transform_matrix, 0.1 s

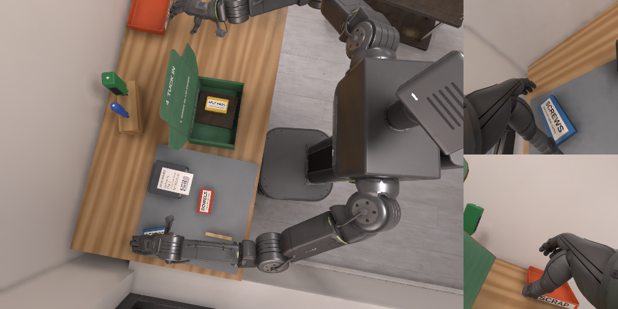R 603 -362 1024, 58 13 -80, 79 -32 52, 68, tips 13 -1 104, 18 80 106, 4 80 106, -11 80 102, -23 78 91. L 669 359 884, 1 -1 -100, -98 -18 -1, 81, tips 13 26 94, 18 -104 95, 3 -104 96, -10 -105 93, -25 -101 75. Base. Camera 420 180 1865, -1 -13 -99, -100 -6 2
right matrix: 0.184 0.792 0.582 0.603 0.940 -0.315 0.132 -0.362 0.288 0.522 -0.803 1.024; gripper: 0.068; thumb: 0.013 -0.001 0.104; index: 0.018 0.080 0.106; middle: 0.004 0.080 0.106; ring: -0.011 0.080 0.102; little: -0.023 0.078 0.091
left matrix: 0.177 -0.984 0.012 0.669 -0.984 -0.178 -0.006 0.359 0.008 -0.011 -1.000 0.884; gripper: 0.081; thumb: 0.013 0.026 0.094; index: 0.018 -0.104 0.095; middle: 0.003 -0.104 0.096; ring: -0.010 -0.105 0.093; little: -0.025 -0.101 0.075
base: 0.000 0.000 0.000

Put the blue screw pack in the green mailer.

right matrix: 0.183 0.792 0.582 0.603 0.940 -0.314 0.132 -0.362 0.288 0.523 -0.802 1.024; middle: 0.004 0.079 0.106; little: -0.024 0.081 0.089
left matrix: 0.179 -0.984 0.004 0.670 -0.984 -0.179 0.000 0.359 0.000 -0.004 -1.000 0.874; index: 0.017 -0.104 0.095; middle: 0.003 -0.105 0.096; ring: -0.010 -0.106 0.092
